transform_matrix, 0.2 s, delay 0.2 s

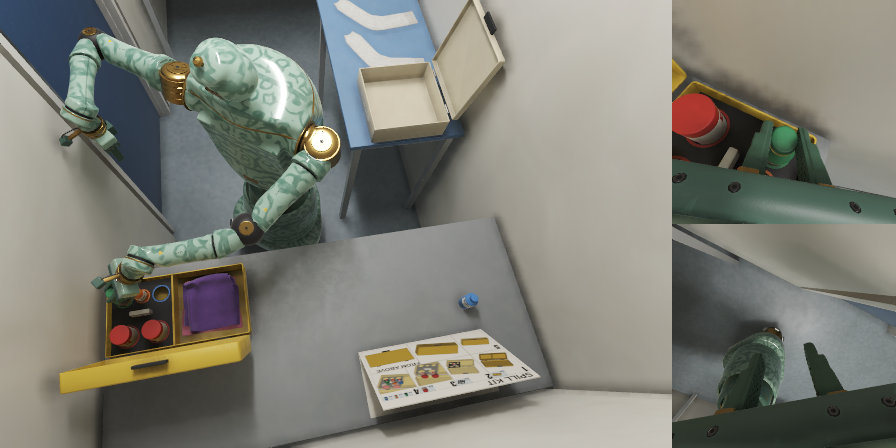R 321 -395 165, 0 0 -100, -26 -97 0, 46. L 703 -138 127, 55 -44 -71, -64 -77 -1, 26. Base. Camera 654 485 1304, -36 -10 -93, -44 90 7
right matrix: 0.965 -0.261 0.004 0.321 -0.261 -0.965 -0.001 -0.395 0.004 0.000 -1.000 0.165; gripper: 0.046
left matrix: 0.543 -0.638 0.546 0.703 -0.458 -0.770 -0.444 -0.138 0.704 -0.009 -0.711 0.127; gripper: 0.026
base: 0.000 0.000 0.000

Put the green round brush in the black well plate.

right matrix: 0.965 -0.261 0.004 0.321 -0.261 -0.965 -0.001 -0.395 0.005 0.000 -1.000 0.165
left matrix: 0.543 -0.638 0.546 0.704 -0.458 -0.770 -0.444 -0.141 0.704 -0.009 -0.710 0.120; gripper: 0.000
